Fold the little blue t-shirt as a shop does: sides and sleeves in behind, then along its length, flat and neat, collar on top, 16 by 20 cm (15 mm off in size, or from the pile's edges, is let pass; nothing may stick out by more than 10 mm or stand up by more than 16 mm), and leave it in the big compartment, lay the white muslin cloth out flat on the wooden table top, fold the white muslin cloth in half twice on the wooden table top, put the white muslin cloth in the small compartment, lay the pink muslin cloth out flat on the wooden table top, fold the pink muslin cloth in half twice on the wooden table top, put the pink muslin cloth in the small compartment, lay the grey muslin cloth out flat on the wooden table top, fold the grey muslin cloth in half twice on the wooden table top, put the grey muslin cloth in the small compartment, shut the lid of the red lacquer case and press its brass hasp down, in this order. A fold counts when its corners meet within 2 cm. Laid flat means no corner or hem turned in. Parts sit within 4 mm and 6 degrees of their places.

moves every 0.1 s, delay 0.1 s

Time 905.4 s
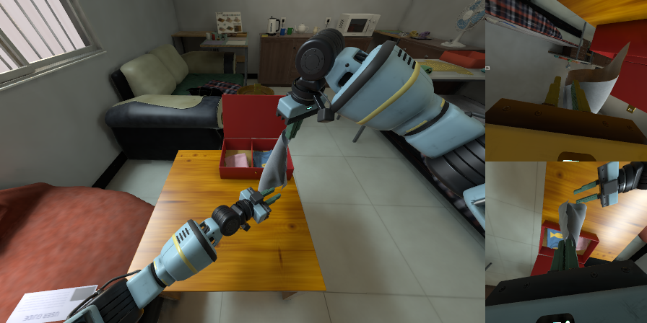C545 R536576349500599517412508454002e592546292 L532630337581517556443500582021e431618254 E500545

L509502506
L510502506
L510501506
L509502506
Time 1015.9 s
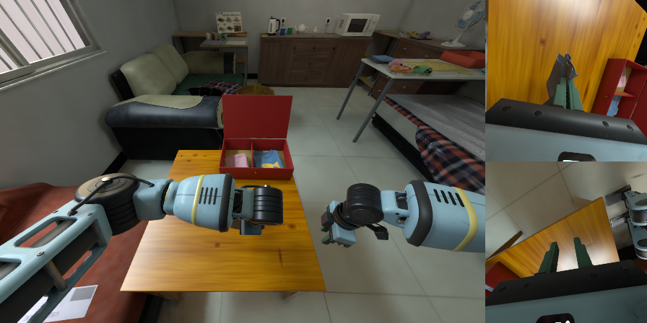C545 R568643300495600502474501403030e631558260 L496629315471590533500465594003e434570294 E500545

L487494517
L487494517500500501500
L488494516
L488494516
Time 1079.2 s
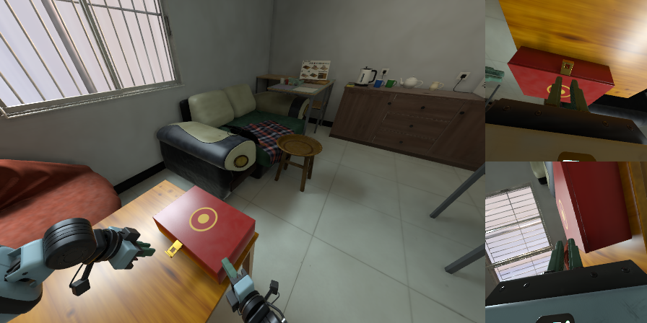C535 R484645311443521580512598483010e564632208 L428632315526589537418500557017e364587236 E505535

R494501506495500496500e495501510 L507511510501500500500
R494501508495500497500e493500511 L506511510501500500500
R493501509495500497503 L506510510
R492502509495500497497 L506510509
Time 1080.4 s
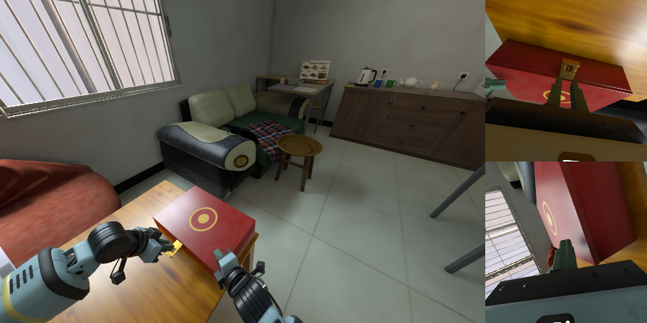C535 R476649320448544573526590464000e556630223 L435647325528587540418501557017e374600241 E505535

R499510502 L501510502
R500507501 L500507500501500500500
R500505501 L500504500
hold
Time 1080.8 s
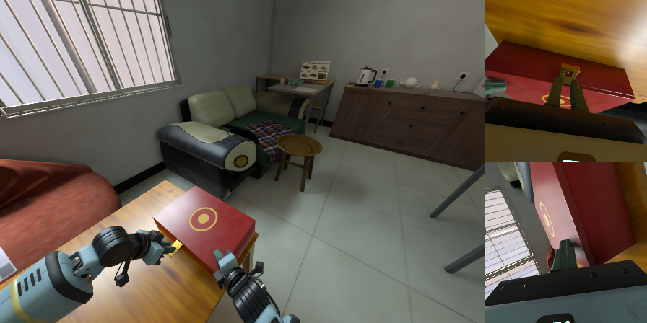C535 R476652321448543574525590465000e556630223 L435651326529587541418500557017e375602240 E505535

hold
hold
L500501501
R500504501 L500504501
R500503501 L500506501
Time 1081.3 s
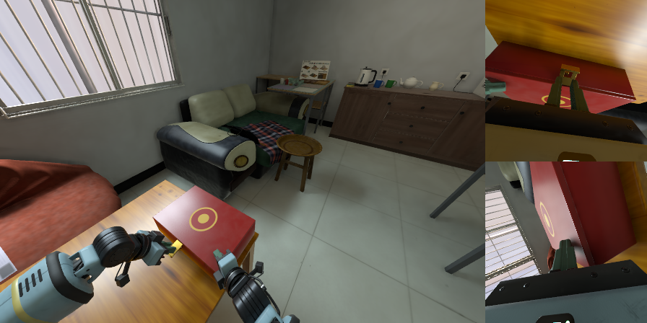C535 R476652321448543574525590465000e556630223 L435651326529587541418500557017e375602240 E505535

L500508501501500499500
L500508502502500499500
L499507502502500498500
L500506501503500498500
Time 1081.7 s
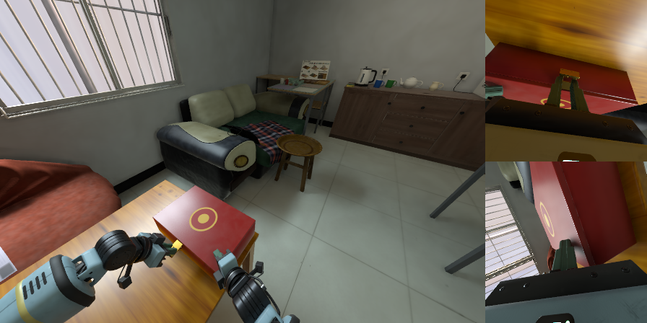C535 R476652321448543573525590465000e556630223 L435655326530585543418500557017e376603239 E505535

L500506501503500498500
L500506500503500497500
L500505501504500497500
L500505501504500498500
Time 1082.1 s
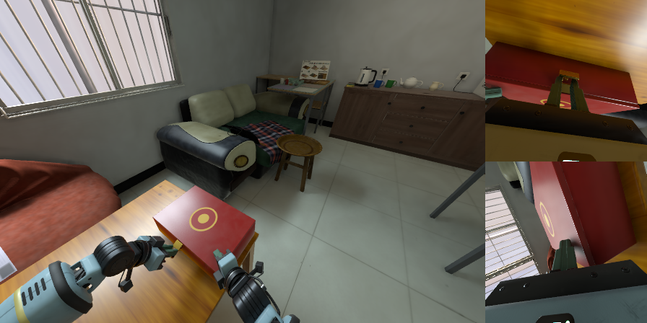C535 R476652321448543573525590465000e556630223 L435657327533581547418500557017e376604236 E505535

L501504501504500498500
L501504501504500497500
L500503501504500497500
L500503502503500497500
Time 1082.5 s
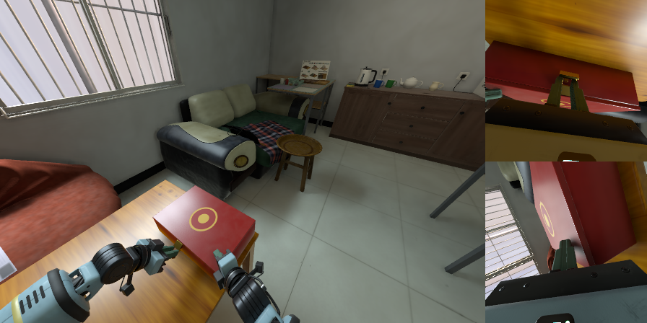C535 R476652321448543573525590465000e556630223 L436658327536577552418500557017e376605233 E505535

L501503501503500498500
L501503501504500498500
L501503502504500497500
L501503502503500497500
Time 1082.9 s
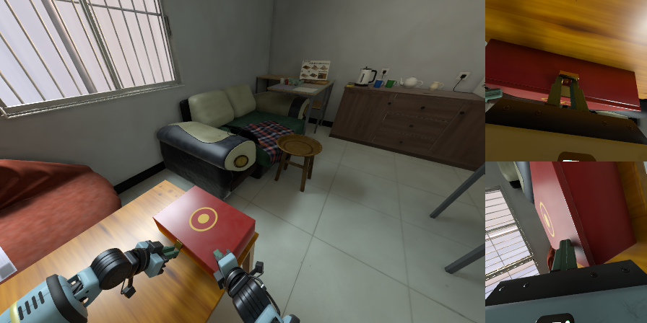C535 R476652321448543573525590465000e556630223 L436660328539573556418500557017e376605231 E505535

L501503501503500497500
L501503501504500498500
L501503501504500498500
L501503502504500497500
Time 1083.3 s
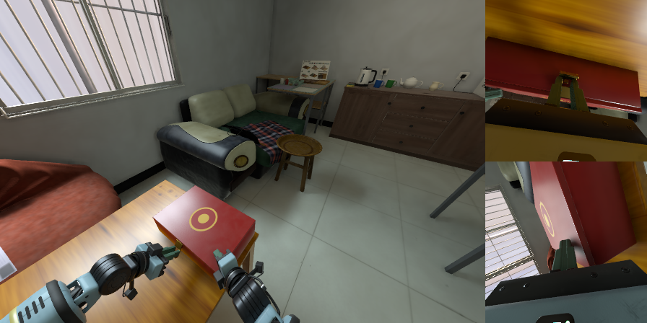C535 R476652321448543573525590465000e556630223 L436661328542568560418500557017e376606230 E505535

L500503502504500497500
L500503501503500497500
L501502501503500497500
L501502502504500498500
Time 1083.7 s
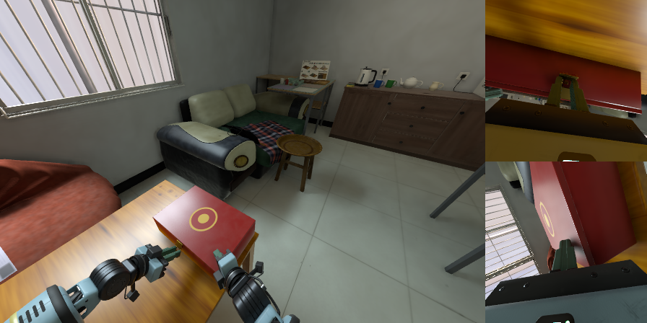C535 R476652321448543573525590465000e556630223 L437662328545563564418500557017e376606228 E505535

L501502502504500498500
L501502502503500497500
L501502502503500497500
L501502503504500498500
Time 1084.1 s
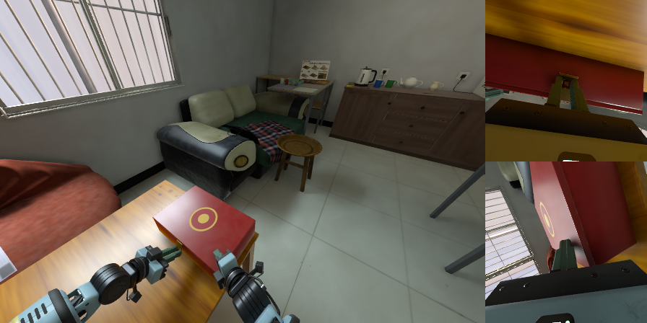C535 R476652321448543573525590465000e556630223 L437662329547557567418500557017e376607228 E505535

L502502502504500498500
L502502502503500497500
L501502503503500497500
L501502503503500498500
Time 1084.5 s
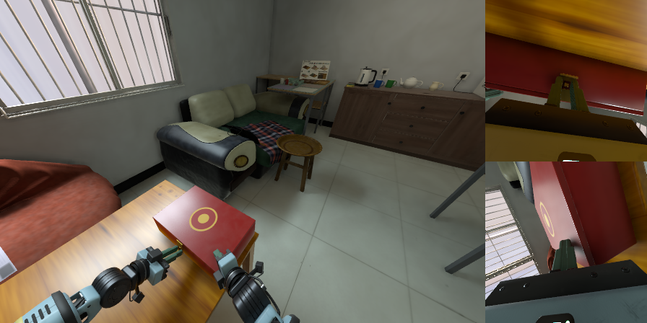C535 R476652321448543573525590465000e556630223 L438663330549552570418500557017e376606229 E505535

hold
L501501501
hold
hold
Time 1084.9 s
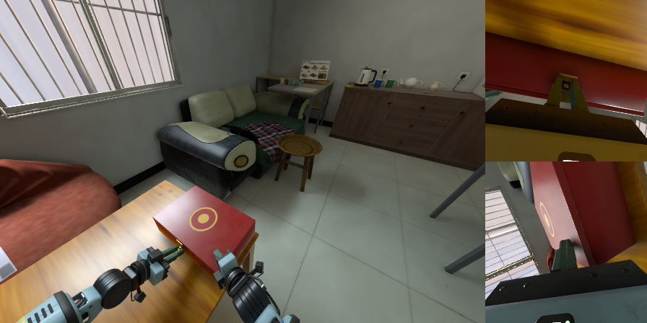C535 R476652321448543573525590465000e556630223 L438664331550550571418500557017e377607229 E505535

hold
hold
L501500501501500500500
L501500502
L501501502
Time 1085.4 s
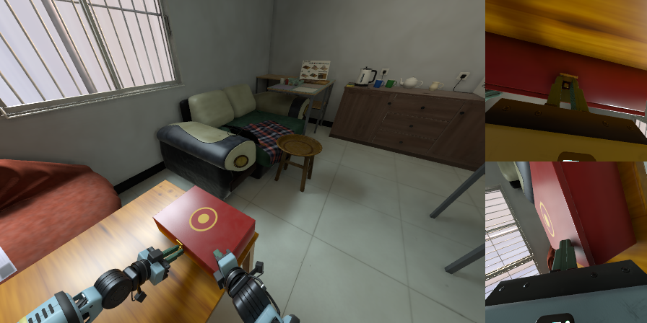C535 R476652321448543573525590465000e556630223 L438664331549550571418500557017e377607229 E505535

L501501503500500499500
L502501503501500499500
hold
hold
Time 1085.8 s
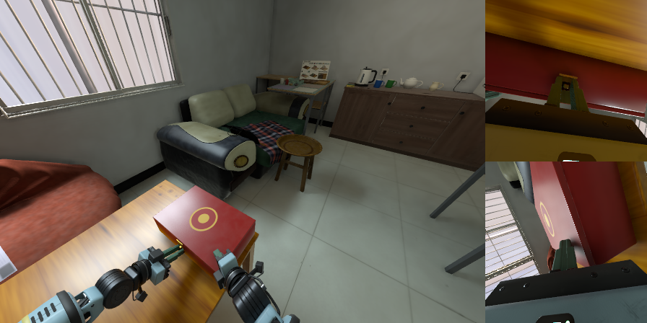C535 R476652321448543573525590465000e556630224 L439664331550549572418500557017e377607230 E505535

R500503500499500500500
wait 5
L502499503
hold
R500502500 L501498502
R500499499 L499497499
R501495498499500500510 L496496495499500500503
R502489497500500500507 L493494490
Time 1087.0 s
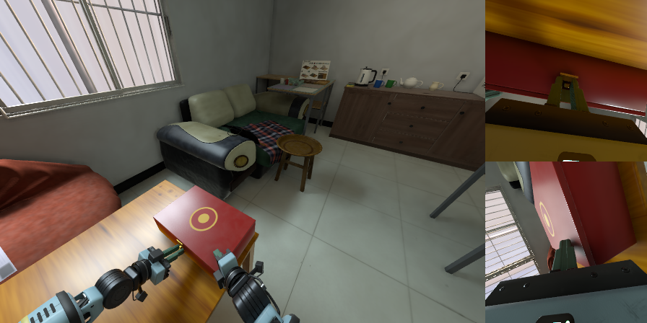C535 R476651320448544573525590464000e556630223 L438663330550549572418500557017e376606228 E505535

R503486496 L492492488498500501505
R503485495500500500504 L492491487498500502500
R504486494499500500513 L491490487497500503508
R506487493498500500500 L491490487496500503500
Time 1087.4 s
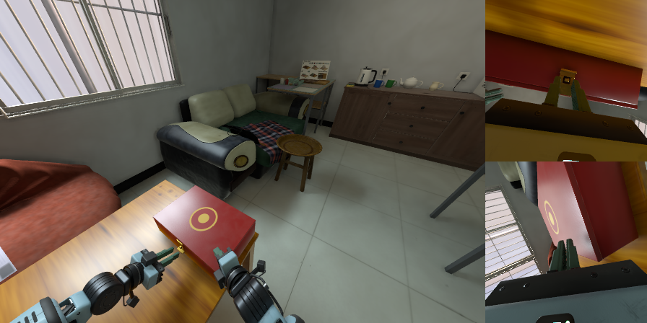C535 R477645319448544573525590464012e558630222 L435659325549552570418500557029e373603223 E505535

R508488492498501500509 L492490489495500503508
R510488490498501500500e504502491 L493490489495500503500
R511489489497501500510e505502491 L493489489495500503507
R513489488e508502492 L493488490495500504500
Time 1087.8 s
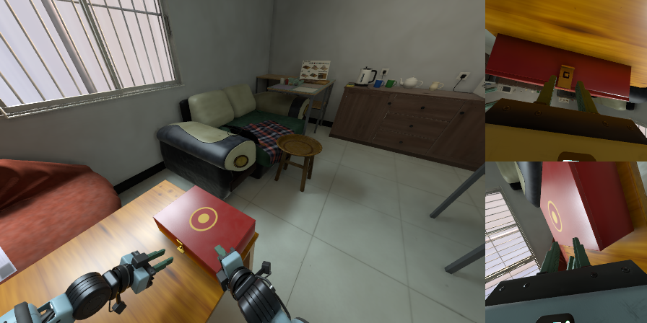C535 R481640315449547572525588461033e560631219 L431655320546560566418501557044e369599219 E505535

R514489488498501501510e510501492 L493488490495500504508
R514490488497501501500e510501491 L493489490495500504500
R513491488498500500510e509500492 L493488490495500503508
R513491488498500500500 L493487490495500503500
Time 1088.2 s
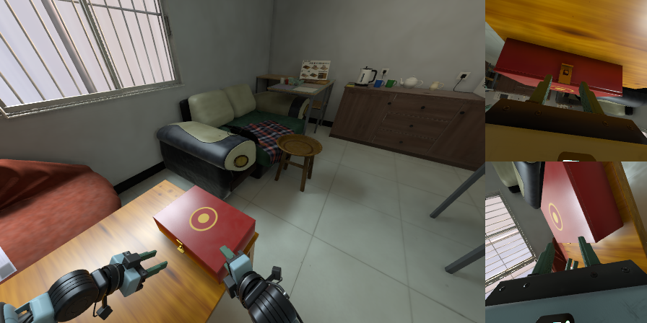C535 R487635309449549571523587457053e565631215 L428649316542567561418500557060e365593218 E505535

R513491489497501500508 L493488489495500503507
R512492489497502499500 L493488489495500503500
R512492489497502499508 L493487490495500503508
R512492489496502499500 L493487490495501503500
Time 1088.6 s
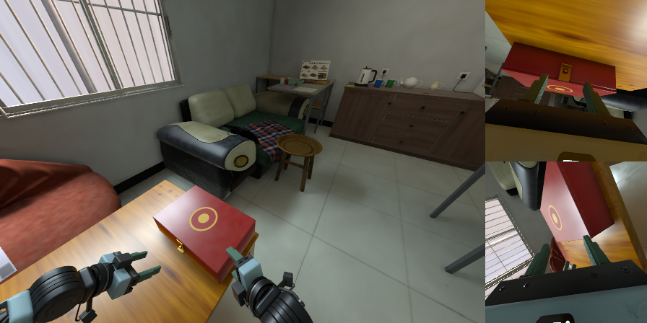C535 R493631304451552570523585453071e567631212 L425644311539573556418500557075e360584218 E505535

R512492489496502499509 L493486490496501504507
R512493489497502500500 L493486490496500504500
R512493489497502500508 L493486489495500503507
R513493489496502499500 L493486489495500503500
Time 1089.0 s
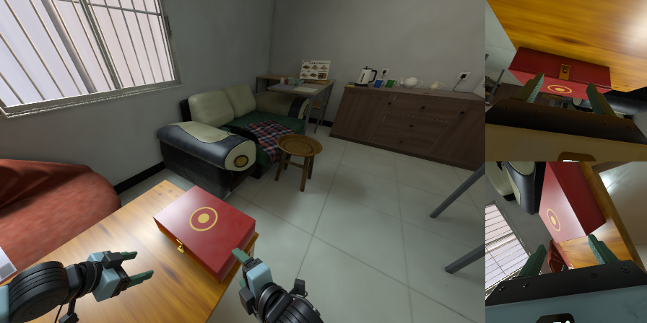C535 R499628299454556569522582448088e569631210 L422637306535579551418500557089e356574219 E505535

R513493490496502499507 L494486490496500503507
R512494490497502499500 L494486491496500503500
R510495491497502499504 L494487492496500503503
R508497494498502499500 L495490494497500502500
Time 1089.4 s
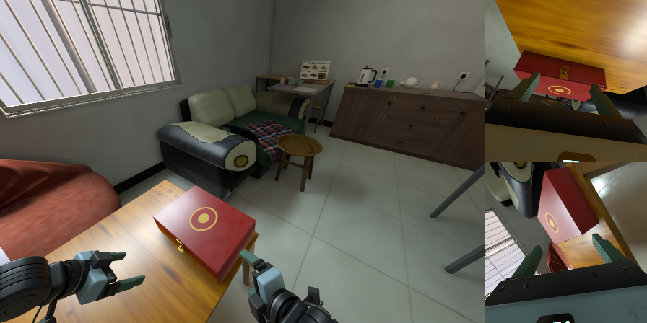C535 R504625295457560567521579443100e571631208 L419631302531583545418500557100e354568218 E505535

R505498497e498500496 L497494496498500501500
R502499498499500500500
hold
hold
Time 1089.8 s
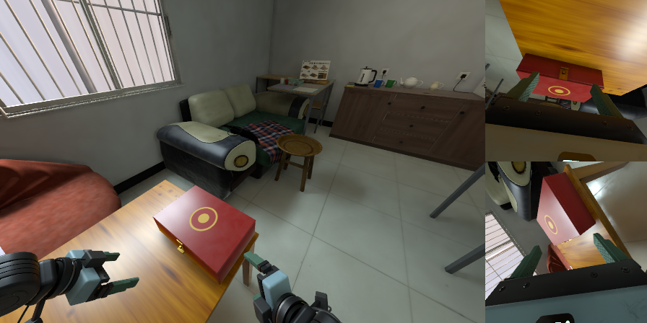C535 R506624293458562566521578441100e571631207 L418629300530585543418500557100e354568217 E505535

hold
hold
hold
hold
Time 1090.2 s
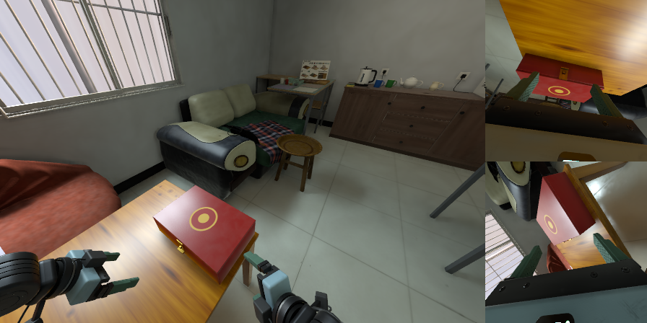C535 R506624293458562566521578441100e570631207 L418629301530585543418500557100e354568217 E505535

hold
hold
hold
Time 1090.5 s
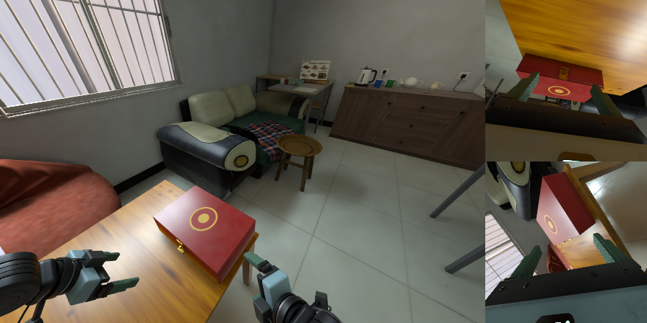C535 R506624293458562566521578441100e571631207 L418629301530585543418500557100e354568217 E505535

hold
hold
hold
hold
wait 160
done
